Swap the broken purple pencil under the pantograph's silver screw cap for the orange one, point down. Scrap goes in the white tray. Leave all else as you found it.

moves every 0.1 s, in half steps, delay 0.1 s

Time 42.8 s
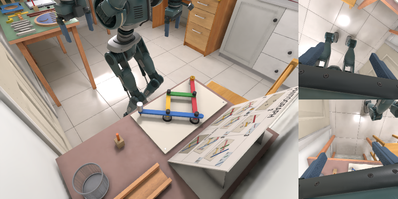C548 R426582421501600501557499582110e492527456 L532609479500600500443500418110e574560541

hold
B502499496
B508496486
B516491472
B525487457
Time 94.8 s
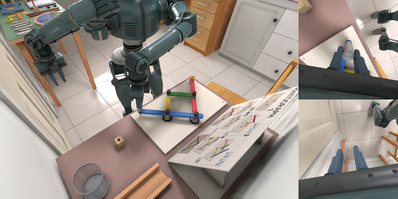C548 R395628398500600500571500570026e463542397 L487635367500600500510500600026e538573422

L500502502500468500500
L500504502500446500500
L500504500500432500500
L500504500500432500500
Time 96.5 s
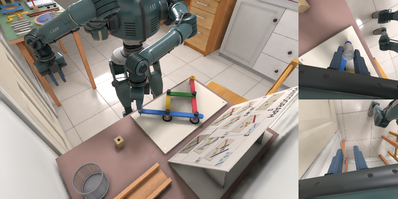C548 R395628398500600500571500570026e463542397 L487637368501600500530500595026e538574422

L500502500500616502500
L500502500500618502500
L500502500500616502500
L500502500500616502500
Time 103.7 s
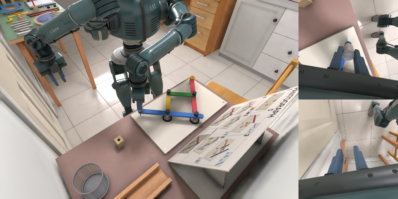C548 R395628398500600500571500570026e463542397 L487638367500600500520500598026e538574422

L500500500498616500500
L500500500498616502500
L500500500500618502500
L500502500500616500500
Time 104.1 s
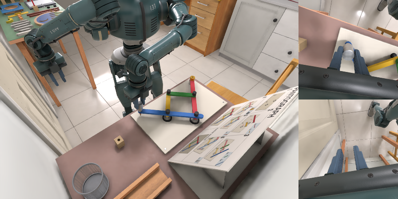C548 R395628398500600500571500570026e463542397 L487638367500600500586500550026e539575422

L500502500500614500500
L500502500500616502500
L500500500500618502500
L500502500500616502500
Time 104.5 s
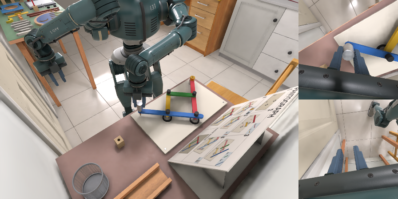C548 R395628398500600500571500570026e463542397 L487638368501600500595499470026e539577422

L500502500500614502500
L500502500500616502500
L500502500502618502500
L500502500502618502500
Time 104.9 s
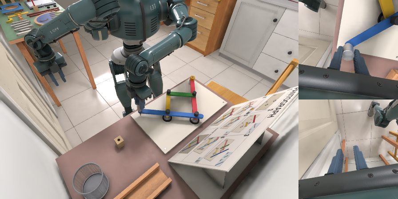C548 R395628398500600500571500570026e463542397 L487638367501600500543499410026e539578422

L500502500500616502500
L500500500500616502500
L500500500500616502500
L500502500502616502500
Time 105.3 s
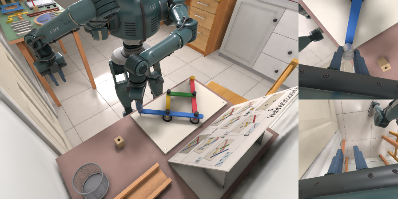C548 R395628398500600500571500570026e463542397 L487638368500600500461500408026e539578422

L500502500500616500500
L500502500500616500500
L500500500500616502500
L500500500500616500500
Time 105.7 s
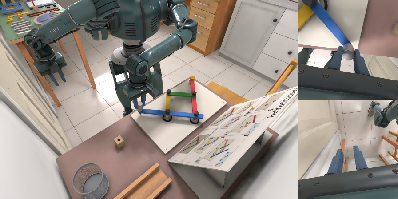C548 R395628398500600500571500570026e463542397 L487638368500600500406500466026e540579422

L500502500500616500500
L500502500500616500500
L500500500500608500500
L500500500500570500500
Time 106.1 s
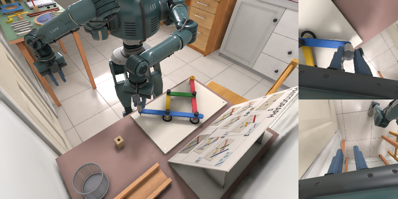C548 R395628398500600500571500570026e463542397 L487638368500600500411500545026e540580422

L500500500500528500500
hold
hold
L500500500500500500510
hold
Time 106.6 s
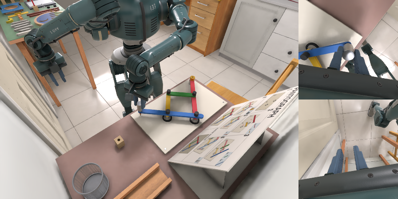C548 R395628398500600500571500570026e463542397 L487638368500600500417500556026e540580422

hold
hold
L500500500500492500500
L500500500500454500500
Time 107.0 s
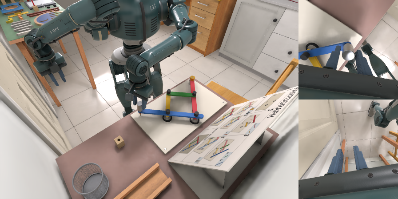C548 R395628398500600500571500570026e463542397 L487638368500600500417500555036e540580422

L500500500500412500500
L500500500500390500500
L500500500500386500500
L500500498502384500500
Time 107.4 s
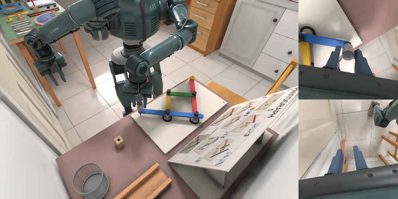C548 R395628398500600500571500570026e463542397 L487638368500600500400500496036e540579422

L500500498502384500500
L500500500500384500500
L500500502500386500500
L500500500500384500500
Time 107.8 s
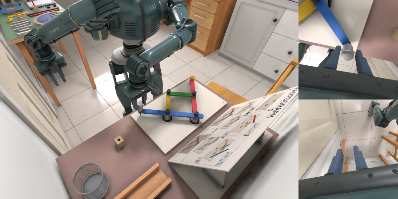C548 R395628398500600500571500570026e463542397 L487638367500600500435500424036e539579422

L500500500500384500500
L500500500500384498500
L500500500500384498500
L500500500500384500500
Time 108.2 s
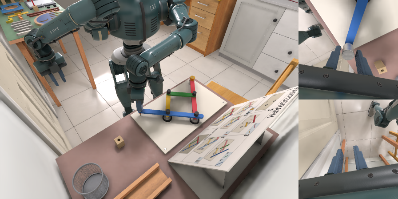C548 R395628398500600500571500570026e463542397 L487638368500600500512500401036e539578422

L500500500500382500500
L500500500500384500500
L500500500500384500500
L500500500500386500500
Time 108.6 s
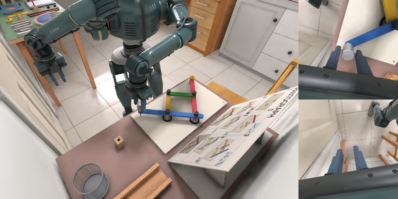C548 R395628398500600500571500570026e463542397 L487638368500600500582500443036e539578422

L500500500500384500500
L500500500500384500500
L500500500500384500500
L500500500500386500500
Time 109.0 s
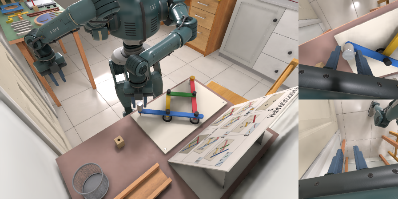C548 R395628398500600500571500570026e463542397 L487638368500600500598500522036e539577422

L500500500500384500500
L500500500500384500500
L500500500502384500500
L500500500502384500500
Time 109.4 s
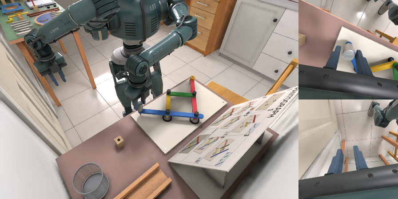C548 R395628398500600500571500570026e463542397 L487638367500600500549500587036e539576422

L500500500500384500500
L498500500500384500500
L500500500500392500500
L500498500500430500500
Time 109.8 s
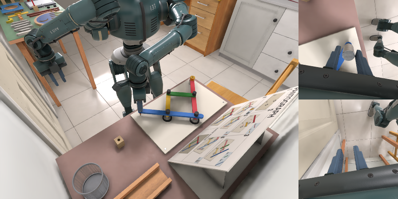C548 R395628398500600500571500570026e463542397 L487638368500600500469500595036e538574422

hold
L500500500
L500500500500500500464
hold
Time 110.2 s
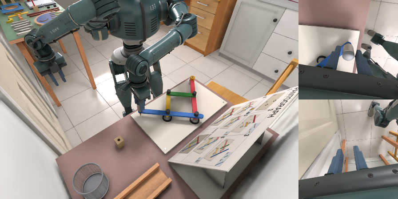C548 R395628398500600500571500570026e463542397 L487638367500600500450500587030e539574422

L500500500
hold
L500500500500508500500
L500500500500546500500
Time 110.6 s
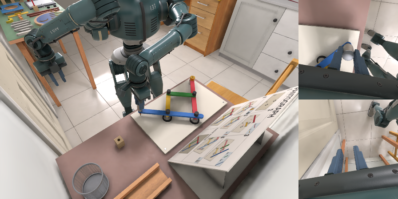C548 R395628398500600500571500570026e463542397 L487638367500600500450500587026e539574422

L500500500500588500500
L500500500500612500500
L500500500500616500500
L500502500500616500500
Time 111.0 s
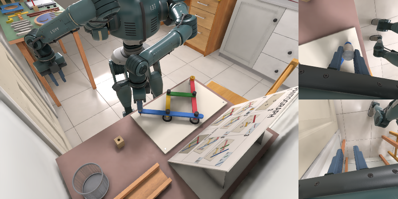C548 R395628398500600500571500570026e463542397 L487638368500600500510500600026e539575422

L500502500500616500500
L500500500500618500500
L500500500500616500500
L500500500498616500500
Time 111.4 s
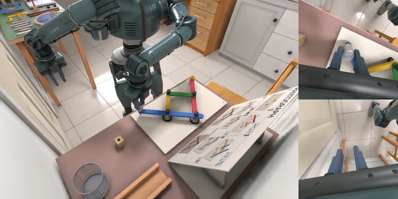C548 R395628398500600500571500570026e463542397 L487638368500600500580500560026e539577422

L500500500498616502500
L500502500500616502500
L500502498500616500500
L500502498500618500500
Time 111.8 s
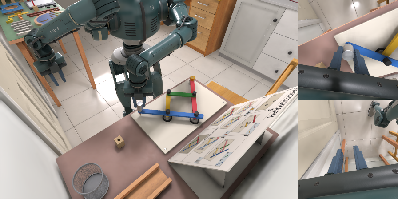C548 R395628398500600500571500570026e463542397 L487638368500600500598500481026e539578422

L500502500500616502500
L500502502500616502500
L500502500500618502500
L498502500502616502500
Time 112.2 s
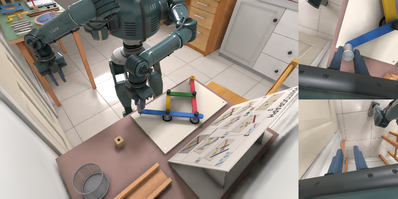C548 R395628398500600500571500570026e463542397 L487638367501600499552499414026e539578422

L498502500502616502500
L498502500500616502500
L498500500500616502500
L498500500502616502500
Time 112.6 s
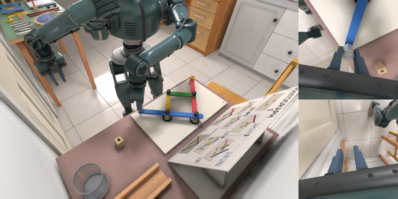C548 R395628398500600500571500570026e463542397 L487638367501600499472500404026e539579422

L500502500502616502500
L500502500500616502500
L500502502500618502500
L500502500502616502500
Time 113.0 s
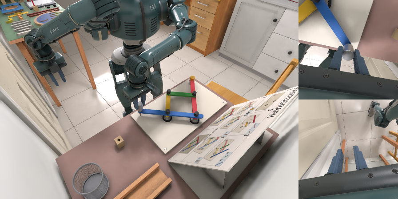C548 R395628398500600500571500570026e463542397 L487638367501600499410500456026e539580422

L500502500502616502500
L500502500500616502500
L502502500500608502500
L502502500500570500500
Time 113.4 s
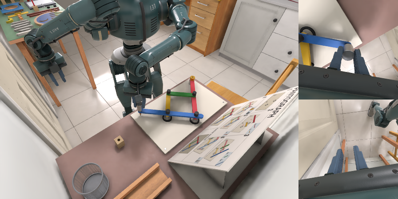C548 R394628398500600500571500570026e463542397 L487638368500600500407500537026e539580422

L502502500500528500500
hold
hold
L500500498500498500511
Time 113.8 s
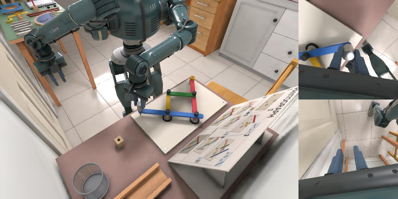C548 R394628398500600500571500570026e463542397 L487638368500600500417500556026e539580422

hold
hold
L500500500
L500500502500494500500
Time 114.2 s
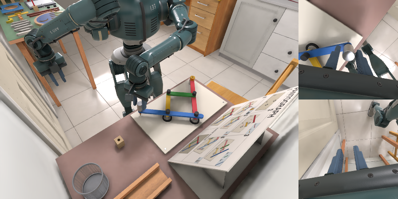C548 R395628398500600500571500570026e463542397 L487639367500600500417500556037e539580422

L500500500500458500500
L500500500500420500500
L500500500500400500500
L500500500500396500500
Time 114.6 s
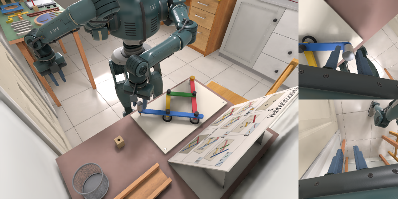C548 R395628398500600500571500570026e463542397 L487639367500600500402500521037e539580422

L500500500500394500500
L500500500500394500500
L500500500500394500500
L500500500500396500500
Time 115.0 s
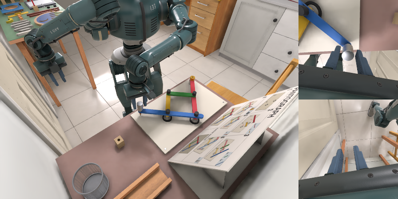C548 R395628398500600500571500570026e463542397 L487639367500600500415500448037e539580422

L500500500500394500500
L500500500500394500500
L500500500500394500500
L500500500500394500500
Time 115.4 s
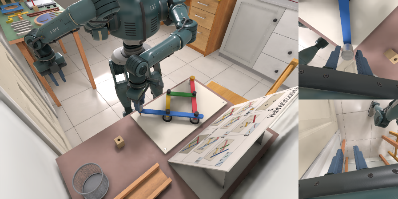C548 R395628398500600500571500570026e463542397 L487639367500600500474500404037e539579422

L500500500500394500500
L500500500500394500500
L500500500500394500500
L500500500500402500500
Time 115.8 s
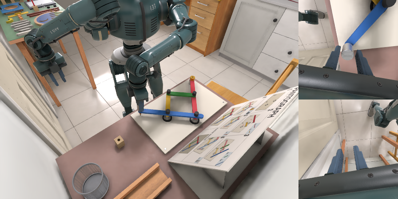C548 R395628398500600500571500570026e463542397 L487639367500600500548500412037e539579422

L500500500500438500500
L500500500500474500500
hold
L500500500500500500480
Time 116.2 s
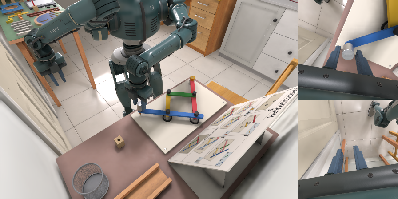C548 R395628398500600500571500570026e463542397 L487639367500600500577500436037e539578422

hold
hold
hold
L500500500500508500500
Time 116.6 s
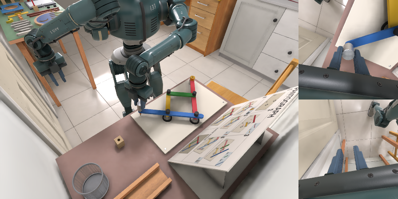C548 R395628398500600500571500570026e463542397 L487639367500600500577500436027e539578422

L500500500500544500500
L500500500500580500500
L500500500500600500500
L502500500500606500500
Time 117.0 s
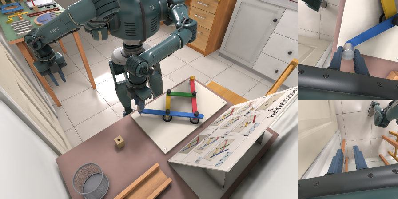C548 R395628398500600500571500570026e463542397 L487639368500600500547500412026e539579422

L502500500500606500500
L502500500500606500500
L502500500500606500500
L502500500500606500500
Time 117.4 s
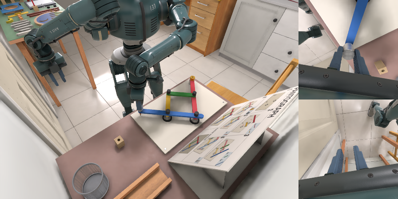C548 R394628398500600500571500570026e463542397 L487639368500600500473500404026e539579422

L500502498500606500500
L500502498500604500500
L500500500500606500500
L500500500500604502500
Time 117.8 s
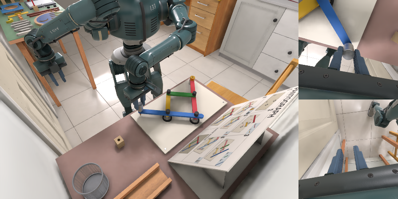C548 R395628398500600500571500570026e463542397 L487639367500600500410500457026e539580422

L500500500500592502500
L500500500500576502500
L498500498498562500500
L500502498498546500500
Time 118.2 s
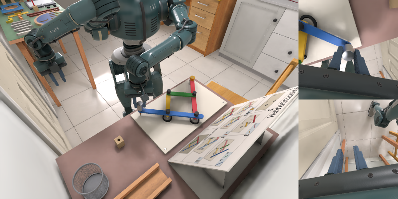C548 R395628398500600500571500570026e463542397 L487639368500600501400500504027e539580422

L500500498498528500500
hold
L500500500500508500500
hold
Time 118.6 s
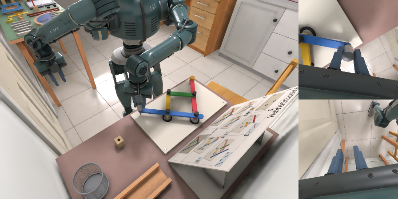C548 R395628398500600500571500570026e463542397 L487639368500600500402500518026e539580422

hold
L500500500500506500521
hold
hold
hold
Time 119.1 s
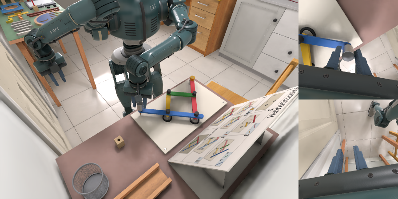C548 R395628398500600500571500570026e463542397 L487639367500600500402500520043e539580422

hold
hold
L500496500
L500480500
